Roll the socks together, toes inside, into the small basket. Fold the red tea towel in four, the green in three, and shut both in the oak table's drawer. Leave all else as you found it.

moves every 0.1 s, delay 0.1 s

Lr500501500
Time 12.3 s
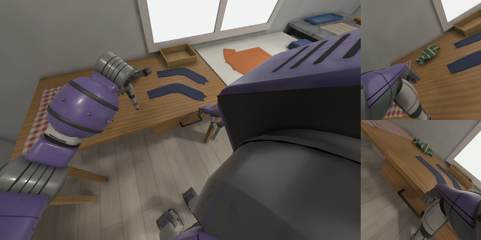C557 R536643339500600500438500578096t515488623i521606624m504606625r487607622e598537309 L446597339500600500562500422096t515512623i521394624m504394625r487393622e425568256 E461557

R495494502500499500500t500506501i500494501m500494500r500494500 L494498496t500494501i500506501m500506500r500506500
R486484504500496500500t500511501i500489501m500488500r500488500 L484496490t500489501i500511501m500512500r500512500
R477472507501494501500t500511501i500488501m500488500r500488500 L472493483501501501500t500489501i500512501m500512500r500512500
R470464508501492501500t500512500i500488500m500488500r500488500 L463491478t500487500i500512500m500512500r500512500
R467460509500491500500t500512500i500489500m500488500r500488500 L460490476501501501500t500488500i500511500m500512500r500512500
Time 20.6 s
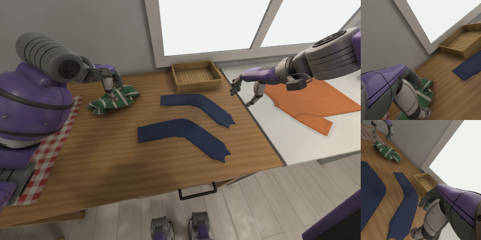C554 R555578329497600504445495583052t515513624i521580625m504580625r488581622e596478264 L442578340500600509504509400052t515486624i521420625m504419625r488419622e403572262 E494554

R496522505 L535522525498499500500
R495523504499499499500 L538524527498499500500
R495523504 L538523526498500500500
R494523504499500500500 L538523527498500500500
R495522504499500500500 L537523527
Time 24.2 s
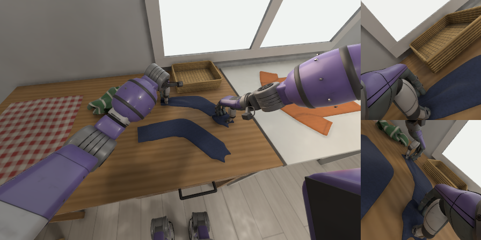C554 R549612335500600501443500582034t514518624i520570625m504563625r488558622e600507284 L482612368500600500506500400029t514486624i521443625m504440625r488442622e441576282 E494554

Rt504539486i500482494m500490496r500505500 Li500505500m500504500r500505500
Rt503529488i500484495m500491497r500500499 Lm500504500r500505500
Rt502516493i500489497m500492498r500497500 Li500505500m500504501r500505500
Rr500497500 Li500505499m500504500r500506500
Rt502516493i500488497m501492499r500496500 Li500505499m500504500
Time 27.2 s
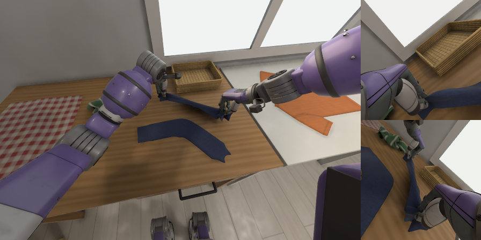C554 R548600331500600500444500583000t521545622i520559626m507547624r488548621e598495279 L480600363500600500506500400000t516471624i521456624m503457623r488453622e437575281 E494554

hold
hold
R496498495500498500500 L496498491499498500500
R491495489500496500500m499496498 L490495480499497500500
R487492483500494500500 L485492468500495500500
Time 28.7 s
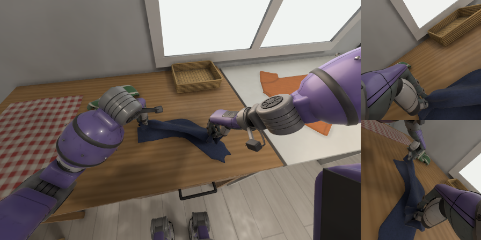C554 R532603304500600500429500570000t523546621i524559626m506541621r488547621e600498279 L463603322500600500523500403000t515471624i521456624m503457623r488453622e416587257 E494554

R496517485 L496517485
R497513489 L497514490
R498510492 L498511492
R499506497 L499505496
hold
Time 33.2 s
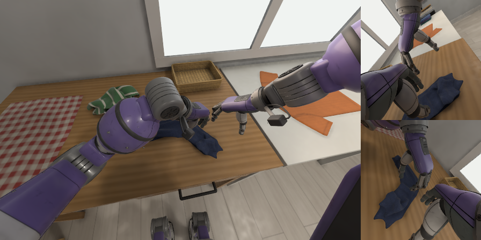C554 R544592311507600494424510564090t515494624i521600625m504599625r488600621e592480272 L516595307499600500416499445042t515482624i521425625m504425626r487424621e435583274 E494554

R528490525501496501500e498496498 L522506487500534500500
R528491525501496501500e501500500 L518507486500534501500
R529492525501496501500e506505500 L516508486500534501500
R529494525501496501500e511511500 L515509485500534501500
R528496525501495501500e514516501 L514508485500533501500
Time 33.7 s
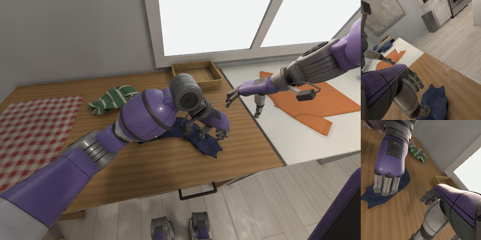C554 R560586325506600496419507558090t515494624i521600625m504599625r488600621e592480271 L528599300497600501400497507042t515482624i521425625m504425626r487424621e442578280 E494554

R528496526501495501500e517520502 L514509485500534502500
R529497527501496501500 L515511485500534502500
R529498527501496502500 L513515486500530501500e521489508
R529498526501495502500 L508521491500520500500e511490507
R528497526501495501500 L503522496500510500500e503493504
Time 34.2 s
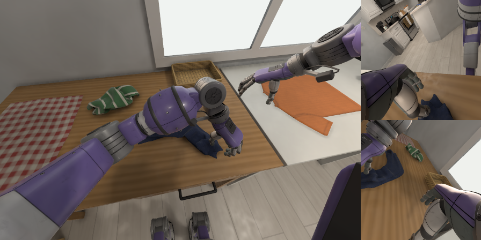C554 R575584338503600498414504550090t515494624i521600625m504599625r488600621e599489273 L536604292496600503422495563042t515482624i521425625m504425626r487424621e454573284 E494554

R527497526501496501500 L501517498e500497502
R526498524502496501500 L500512500500501500500e499499501
R521499519501497501500 L500508501
R513499512501498501500 L500505500
R505500506 Lm499499500
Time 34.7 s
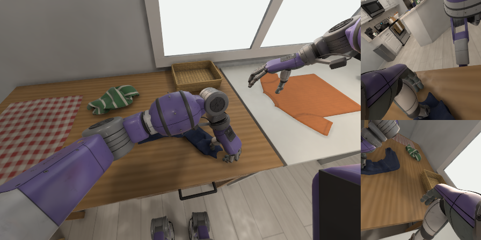C554 R589583351501600499410501543090t515494624i521600625m504599625r488600621e599501281 L537612291496600504429495570042t515482624i521425625m505425625r487424621e455571286 E494554

hold
Li500499501
hold
Lt500495500i500503501m500504501r500505500
L499505501i500505500m500505500
L498505502t500495500i500505500m500505500
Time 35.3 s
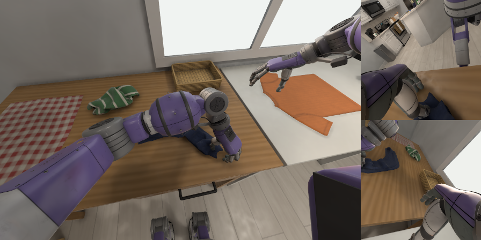C554 R590583352500600500409500542090t515494624i521600625m504599625r488600621e599502282 L537612291497600503429495570040t515481625i521426626m504426626r487427621e455571286 E494554

L497505503t500495500i500506500m500506500r500504500
L496505503t500495500m500505500r500504500
L496505503t500495500i500507500m500505500r500504500
Lt500495500i500508500m500506500r500504500
L497505503t500495500i500508499m500505500r500504500
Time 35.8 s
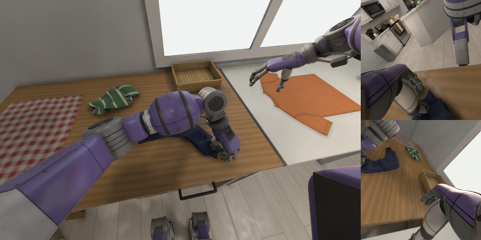C554 R590583352500600500409500542090t515494624i521600625m504599625r488600621e599502282 L536612291497600503429496570029t515476625i521430626m504434625r487433621e454571286 E494554

L496505503t500494500i500509499m500506500r500504500
L496505503t500494500i500509499m500506500r500504500
Lt500495500m500506500r500504500
L498504502t500495500i500505500m500506500r500504500
L498504502t500495500i500505500m500506500r500504500
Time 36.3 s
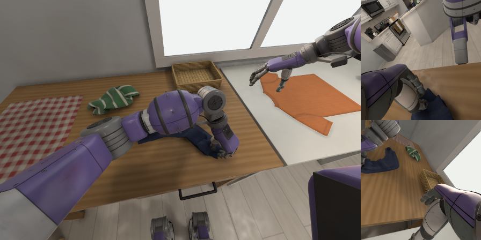C554 R590583352500600500409500542090t515494624i521600625m504599625r488600621e599502282 L535612292496600504429495570012t515469625i521441625m504443626r487439621e454571286 E494554

L498504502t500495500i500505500m500506500r500505500
L498504501t500494500i500505500m500506500r500505500
L498505501t499494500i500506500m500506500r500505500
L498505501t500498499i500506499m500504499r500505500
Li500506498r500505500
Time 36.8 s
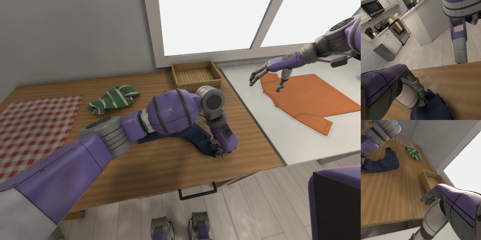C554 R590583352500600500409500542090t515494624i521600625m504599625r488600621e599502282 L534612293496600504429494570000t515464625i521448626m504452626r487446621e453570286 E494554

Lt501485495i499507497m501504497r500506500
Lt503472489i498512494m501508496
Lt505462481i498518491m501511494
hold
hold
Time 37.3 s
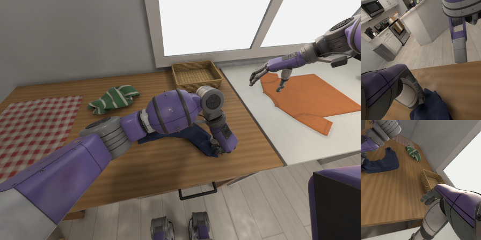C554 R590583352500600500409500542090t515494624i521600625m504599625r488600621e599502282 L534612293496600504429495570000t514457623i518450625m505456624r487453621e453571286 E494554

Lt505469483i499521489m500508495
hold
L497499501
L495492504
L491485508499499499500
L488479511497499497500
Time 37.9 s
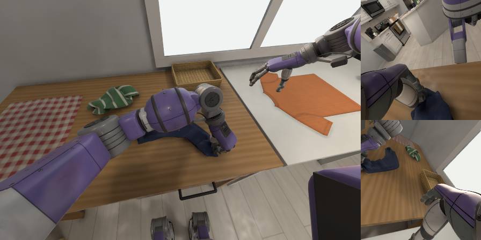C554 R590583352500600500409500542090t515494624i521600625m504599625r488600621e599502282 L533610294496600503428495570000t515455623i522450625m505456624r487453621e453570286 E494554

L480480517494498493500
L471483526489496487500
L467493528486494485500
L470502525488492485500
L473509521490489486500
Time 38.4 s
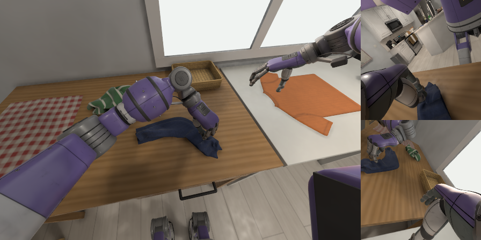C554 R590583352500600500409500542090t515494624i521600625m504599625r488600621e599502282 L521602305516598487425521563000t515455623i522450625m505456624r487453621e442570285 E494554

L475513518491487488500t504472485i497520490m500503496r500496500
L479513514493489490500
L484511511495491493500t505471484m500504496
L491506506497495496500t503479489i497517492m500503498
Lt502488493i499511495m500500499
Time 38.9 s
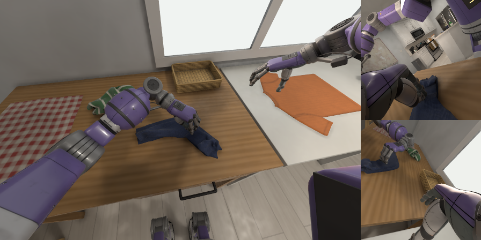C554 R590583352500600500409500542090t515494624i521600625m504599625r488600621e599502282 L510608313538590479421543543000t515453622i522449626m504454623r487449621e433577278 E494554

Lt500496498i499506498m499498501
L501500500500500500500t499504500i498501500m499496502
hold
L504497497501503502500t499506501i500499500m499494502r500497501
L509491493504507505500t499514502i500488502m499488502r500488501
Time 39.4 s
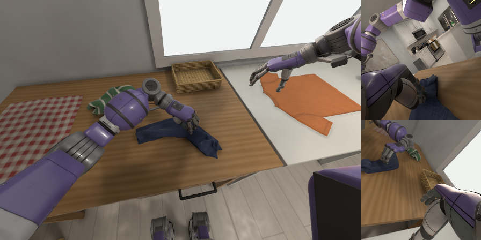C554 R590583352500600500409500542090t515494624i521600625m504599625r488600621e599502282 L510608313538590479421544543000t514458622i522449626m503451625r487449621e433578278 E494554

L515485488507511509500t500522501i501479502m498477503r500483501e508485514
L521483482509514512500t500522501i500479501m500477501r500480500e514481518
L527487475511513515500i499483498m501485499r501487499
L532495470513510517500t501506500i499490498m502493498r500491499
L531504470513507516500i499495499
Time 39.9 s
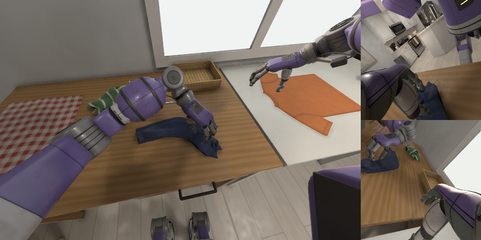C554 R590583352500600500409500542090t515494624i521600625m504599625r488600621e599502282 L520602304514598488426518564040t514482624i522427627m503426626r487427622e439571284 E494554

L529510472512505513500r500498500
L520516481508503509500t501499500i499501499
L509520491504501504500
L502520498m500501500
L500515500
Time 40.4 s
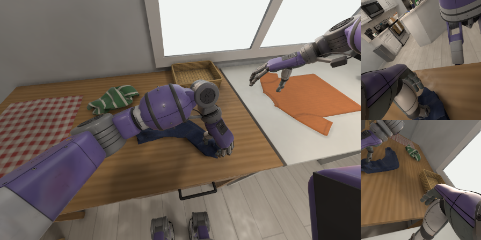C554 R590583352500600500409500542090t515494624i521600625m504599625r488600621e599502282 L530609294496600504429494570042t515482624i521425625m504424626r488424622e449569287 E494554

L500509500
L500506500
hold
L499504500i500499501
Lt500500501
Li500498501
Li501500501m500501500
L499504501t500494500i500505500m500505500r500505500
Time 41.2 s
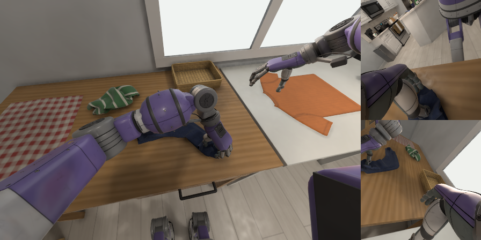C554 R590583352500600500409500542090t515494624i521600625m504599625r488600621e599502282 L530612294497600504429495570042t515482625i521426626m504425625r488424622e449571286 E494554

Li500506500m500505500
L498505502t500494500i500507500m500505500r500505500
L497504502t500494500i500507500m500506500r500505500
L497504503i500506500r500505500
L497504502t500494500i500507500m500506500r500505500
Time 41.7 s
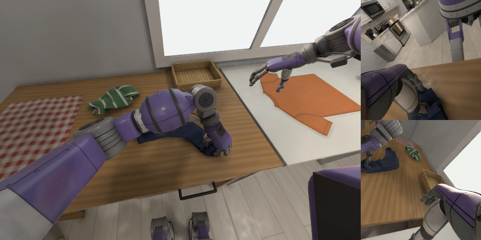C554 R590583352500600500409500542090t515494624i521600625m504599625r488600621e599502282 L530612295497600504429495570028t515476625i521433626m504432626r488431622e449571286 E494554

L497504502t500494500i500507500m500506500r500505500
L497504502t500494500i500507500m500506500r500505500
Lt500494500i500507500m500506500r500505500
L498504502t500493499i500507499m500506499r500505500
L498504502t500492499i500507499m500506499r500505500
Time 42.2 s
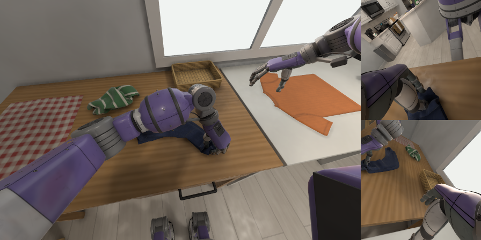C554 R590583352500600500409500542090t515494624i521600625m504599625r488600621e599502282 L529612295497600504429495570013t515470625i521443626m504441626r488439622e449571286 E494554

L498504502t500492499i500507499m500506500r500505500
L498503501t500498500r500505500
L498503501i500505499m500505500r500505500
L498503501i500505499m500506500r500505500
L497503502t500497499i500504499m500504499r500506500
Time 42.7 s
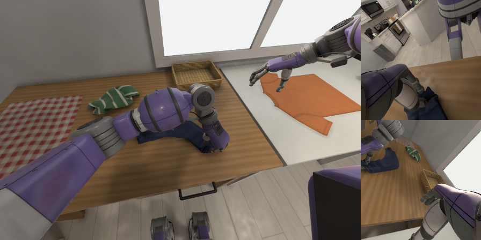C554 R590583352500600500409500542090t515494624i521600625m504599625r488600621e599502282 L528612296497600504429495570002t515466625i521449626m504448626r487446622e449571286 E494554

Lt502483494i499509496m501504497r500506500
Lt504469487i498517492m501508495
Lt505461481i497522489m501510494
Lm501511494
hold
